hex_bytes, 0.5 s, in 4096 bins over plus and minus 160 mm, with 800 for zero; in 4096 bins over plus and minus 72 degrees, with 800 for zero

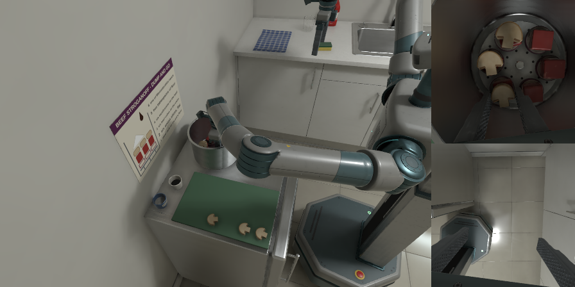R 436 596 1156, 0 100 0, 48 0 88, 128. L -47 868 767, 1 100 0, 33 0 95, 43. Base. Camera 939, -6 73 68, 100 9 0

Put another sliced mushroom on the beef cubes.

80080080080080080000080080376C8108028008B8800800800
